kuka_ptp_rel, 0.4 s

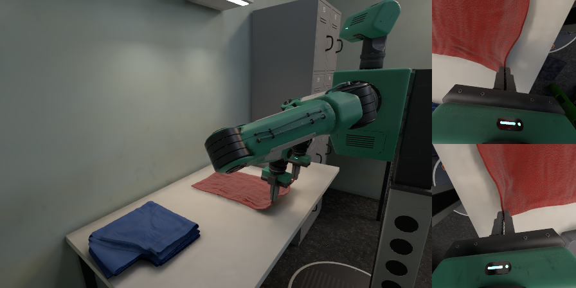R joints 75 18 -112 130 -123 82 32, 305 -25 78, 8 0 -100, 100 -6 8, 4. L joints 73 56 -114 142 48 -75 1, 316 214 77, 8 -1 -100, -100 5 -8, 3. Torso joints 710. Base. Camera 0 1029 572, 57 -77 -29, -81 -58 -4

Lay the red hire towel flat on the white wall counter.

R: PTP_REL {A1 -2.84, A2 -1.91, A3 -2.98, A4 0.47, A5 -6.16, A6 1.77, A7 3.98}
R: GRIP(6.2)
L: PTP_REL {A1 -4.10, A2 -0.39, A3 -2.09, A4 0.62, A5 -8.13, A6 -0.45, A7 3.23}
L: GRIP(0.0)
